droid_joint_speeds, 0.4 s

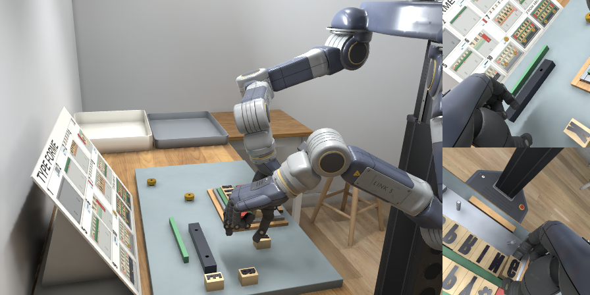R joints -7 71 -81 60 86 -96 -113, 430 69 55, 31 -1 -95, -95 0 -31, 18, tips 15 24 124, 14 69 126, 7 45 63, -10 43 56, -22 42 51. L joints 56 32 -57 102 40 -73 -13, 526 211 86, 12 -6 -99, -90 42 -14, 24, tips 15 -20 124, 15 -74 126, 7 -44 74, -10 -40 66, -22 -39 59. Torso joints 587. Base. Camera 756 858 518, -25 -90 -35, -97 26 3

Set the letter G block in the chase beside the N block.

[0.02, 0.08, 0.00, 0.04, 0.07, -0.04, 0.04, 0.75, 0.000, -0.012, 0.000, 0.000, 0.013, 0.001, 0.000, 0.000, 0.011, 0.000, 0.001, 0.008, -0.001, -0.005, 0.008, 0.00, 0.00, 0.00, 0.00, 0.00, 0.00, 0.00, 0.75, 0.000, 0.000, 0.000, 0.000, 0.000, 0.000, 0.000, 0.000, 0.000, 0.000, 0.000, 0.000, 0.000, 0.000, 0.000, 0.001, 0.000, 0.000, 0.000]
